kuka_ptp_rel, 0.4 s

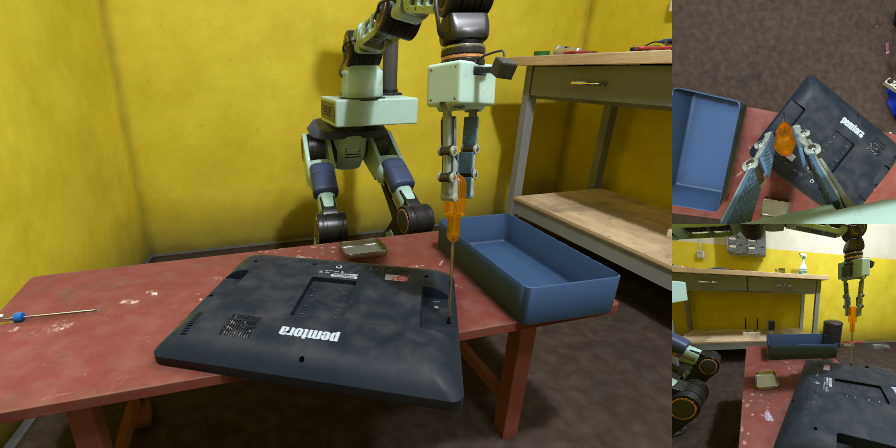R joints 3 76 -14 22 14 75 146, 776 -75 265, 15 -2 -99, 43 -90 8, 32. Torso joints 122. Camera 1342 -415 443, -91 22 -36, 24 97 -1

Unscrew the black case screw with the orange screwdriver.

PTP_REL {A1 -0.20, A2 -0.95, A3 0.13, A4 2.19, A5 0.07, A6 -1.55, A7 -0.64}
GRIP(0.0)
